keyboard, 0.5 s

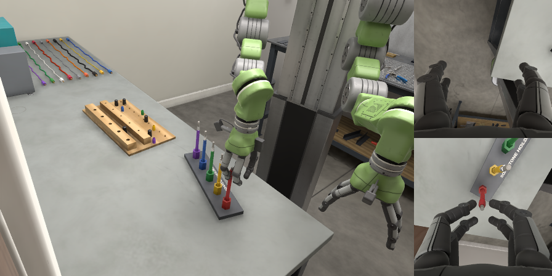R 125 522 634, 0 100 -1, 60 1 80, 21, tips 18 -19 147, 18 19 146, -18 18 147, -18 -18 146. L 380 493 468, 0 100 0, -76 0 65, 126, tips 18 74 147, 18 -74 147, -18 -74 147, -18 74 147. Base. Camera 670, 4 54 84, 100 -8 0

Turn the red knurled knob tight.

R> w18 i1 q59
